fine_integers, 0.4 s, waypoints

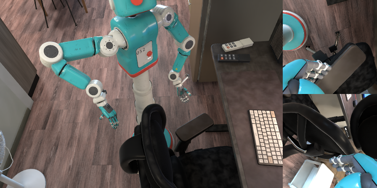R 211 -308 1112, 6 -43 -90, 87 46 -16, 63, tips 10 -8 81, 14 69 82, 3 70 83, -8 70 81, -19 68 68. L 211 178 837, 98 0 -21, 21 1 98, 61, tips 10 5 82, 14 -66 83, 3 -67 83, -8 -67 80, -19 -66 69. Camera 730 -415 1936, -53 29 -80, 59 80 -10
21074,-30831,111201,14115,24373,-5052,6340,994,-771,8130,1405,6936,8214,263,6969,8264,-767,7017,8061,-1874,6828,6785,21057,17778,83743,13564,13708,11011,6140,992,479,8179,1394,-6631,8272,264,-6670,8274,-824,-6714,8021,-1859,-6597,6912

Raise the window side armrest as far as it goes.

21055,-30847,102688,14115,24365,-5061,6340,979,-767,8132,1427,6884,8182,333,7053,8287,-772,7032,8057,-1871,6800,6766,21054,17804,75230,13557,13701,11021,6140,998,493,8176,1389,-6615,8243,265,-6690,8267,-829,-6714,8022,-1857,-6605,6934
